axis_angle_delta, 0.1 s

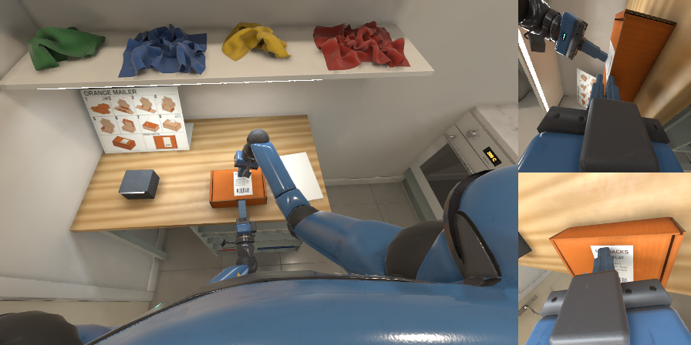R 575 -34 88, 5 34 -94, -12 -93 -34, 0. L 432 -17 81, 100 -10 0, 0 0 -100, 9. Base. Camera 95 -14 854, 52 -11 -85, -21 -98 0

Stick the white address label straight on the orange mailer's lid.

right position: 0.0 0.0 -0.2; rotation: -0.01 1.00 0.03 0.4
left position: 0.7 0.0 -1.7; rotation: 0.00 0.00 -1.00 5.5; gripper: 0.9
